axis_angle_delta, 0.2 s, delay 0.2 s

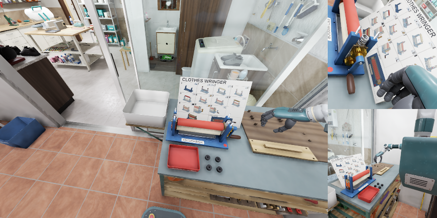R 518 -449 183, 2 1 -100, 64 77 3, 35, tips 15 22 124, 21 72 126, 3 72 125, -13 72 122, -27 74 109. Base. Camera 132 5 637, 69 10 -72, 14 -99 0

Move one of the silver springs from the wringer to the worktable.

position: 1.0 9.6 5.1; rotation: -0.01 0.01 1.00 26.9; gripper: 3.5; thumb: 0.0 0.0 0.0; index: 0.0 0.1 0.0; middle: 0.0 0.0 0.0; ring: 0.0 0.0 0.0; little: 0.0 -0.1 0.0
base: 0.0 0.0 0.0
